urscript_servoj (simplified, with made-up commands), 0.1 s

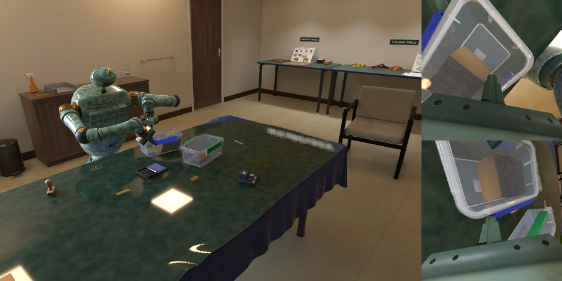R joints 95 14 -70 73 -106 84 -143, 611 59 101, -6 64 -76, 16 76 63, 0. L joints 107 37 -78 117 136 -123 51, 477 128 116, 1 -1 -100, -96 -29 0, 0. Torso joints 149. Base. Camera 2023 -918 800, -64 67 -38, 73 68 -1
right: servoj([1.6539, 0.2466, -1.2170, 1.2796, -1.8534, 1.4643, -2.4933])
right: rq_move(255)
left: servoj([1.8619, 0.6420, -1.3657, 2.0489, 2.3761, -2.1536, 0.8852])
left: rq_move(255)
set_torso([0.149])
set_base([0.000, 0.000, 0.0000])

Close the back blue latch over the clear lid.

right: servoj([1.6514, 0.2468, -1.2149, 1.2927, -1.8438, 1.4709, -2.4907])
left: servoj([1.8375, 0.6401, -1.3704, 2.0482, 2.3462, -2.1488, 0.8806])
left: rq_move(254)
set_base([0.000, 0.000, 0.0003])
